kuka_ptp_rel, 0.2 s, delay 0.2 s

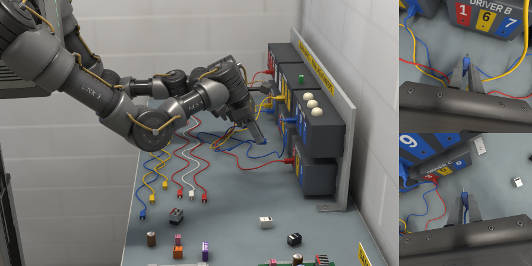R joints 42 -6 -22 73 -62 -91 98, 647 -49 178, 44 -3 -90, -22 -97 -7, 13. L joints 19 10 -15 84 3 -63 12, 661 280 82, 65 10 -76, 2 -99 -11, 13. Torso joints 931. Base. Camera 332 -1410 813, 10 91 -41, 99 -12 -2

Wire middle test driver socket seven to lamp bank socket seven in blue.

R: PTP_REL {A1 2.42, A2 0.31, A3 0.64, A4 -3.55, A5 -0.17, A6 2.54, A7 -2.93}
R: GRIP(0.0)
L: PTP_REL {A1 3.32, A2 -2.48, A3 -1.75, A4 -6.82, A5 -0.30, A6 2.76, A7 -0.59}
L: GRIP(0.0)
